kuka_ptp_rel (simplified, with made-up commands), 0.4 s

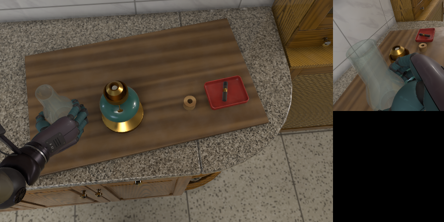R joints 0 44 -3 132 -147 59 -114, 534 -106 221, 81 12 -58, 15 -99 0, 68, tips 16 4 124, 21 86 125, 4 87 125, -13 85 122, -28 83 109. Torso joints 900. Camera 201 -293 893, 37 -10 -92, -22 -98 2

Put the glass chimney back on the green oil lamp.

PTP_REL {A1 3.18, A2 -8.08, A3 -5.72, A4 -5.24, A5 3.87, A6 -12.28, A7 -7.14}
GRIP(52.6)
